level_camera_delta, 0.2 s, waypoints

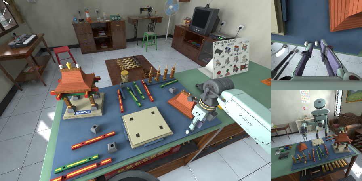R 299 508 316, 1 100 1, 86 -1 51, 24. Base. Camera 567, 0 66 75, 100 0 0

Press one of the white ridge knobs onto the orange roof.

R500500500 B500500500
